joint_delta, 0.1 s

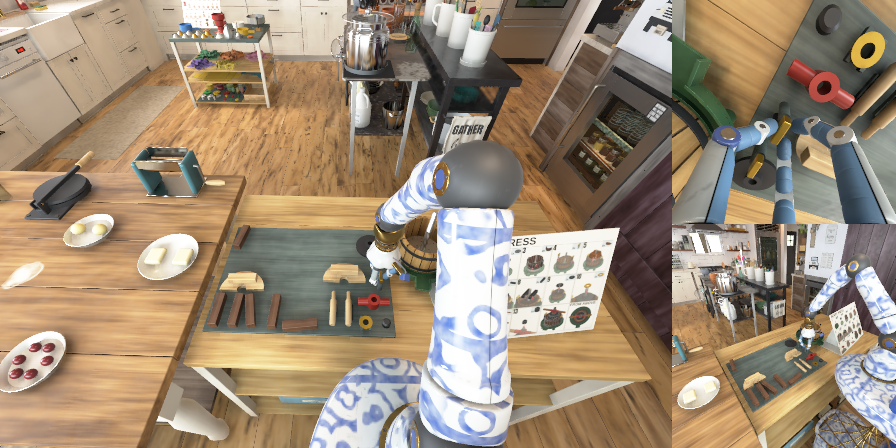R joints 4 38 10 113 -12 31 -75, 484 33 66, 0 0 -100, 1 100 0, 19, tips 0 -17 147, 16 9 147, -15 9 147. Torso joints 572. Base. Camera 19 153 796, 68 1 -74, 2 -100 0

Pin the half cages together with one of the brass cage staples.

R500500500500500500500493t500500499i496497500m505497500 B500500500
